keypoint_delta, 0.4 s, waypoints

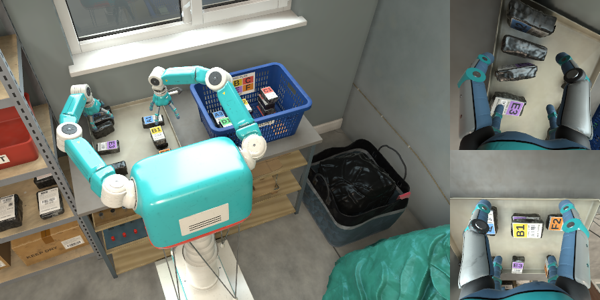R -293 1254 1360, 1 100 1, -40 1 -92, 126, tips 0 -73 123, 73 0 123, 0 73 123, -73 0 123. L -626 1304 1392, 8 95 29, 12 -30 95, 122, tips 0 68 123, 68 0 123, 0 -68 123, -68 0 123. Base. Camera 1447, 0 75 67, 100 0 0

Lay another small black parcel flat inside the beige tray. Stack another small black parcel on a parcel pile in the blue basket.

R457535480498500501498500502t500500499i500500500m500500500r499500500 L500500500501499504500501496t500501501i500500500m500499500r500500500
